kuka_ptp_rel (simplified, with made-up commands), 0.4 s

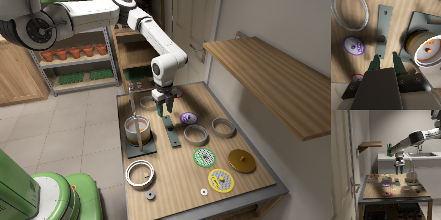R joints -35 88 114 109 -80 -69 4, 698 -118 121, -1 0 -100, -99 -17 1, 38. Torso joints 549. Base. Camera 467 -651 658, 30 68 -67, 91 -42 -2

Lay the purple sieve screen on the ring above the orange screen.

PTP_REL {A1 4.40, A2 -4.15, A3 -0.38, A4 -20.46, A5 -4.32, A6 1.37, A7 11.51}
